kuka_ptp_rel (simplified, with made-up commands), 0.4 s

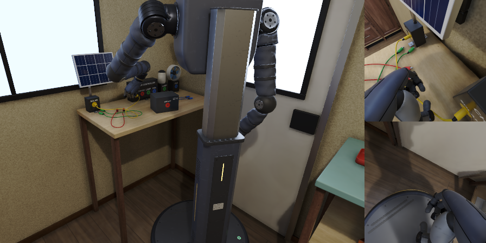R joints -17 6 -22 55 2 -34 93, 161 -139 518, -16 61 -78, 27 -73 -63, 11, tips 18 29 106, 18 65 108, 6 43 74, -10 40 66, -22 39 59. L joints 37 29 -49 78 20 -94 153, 587 289 858, 42 -15 -89, 34 -89 31, 11, tips 18 -29 107, 18 -65 107, 7 -44 73, -10 -41 64, -22 -40 58. Torso joints 814. Base. Camera -851 361 1319, 88 -25 -40, -25 -97 3

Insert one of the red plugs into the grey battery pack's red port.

R: PTP_REL {A1 0.13, A2 -0.04, A3 -0.01, A4 -0.30, A5 0.05, A6 0.17, A7 -0.04}
R: GRIP(10.8)
L: PTP_REL {A1 -5.00, A2 9.00, A3 -6.46, A4 11.35, A5 -5.14, A6 0.11, A7 -3.69}
L: GRIP(10.4)
L: SET_middle({middle_x 0.0, middle_y 0.1, middle_z 0.9})
L: SET_ring({ring_x 0.0, ring_y 1.0, ring_z 0.5})
L: SET_little({little_x -0.3, little_y 1.1, little_z 1.0})
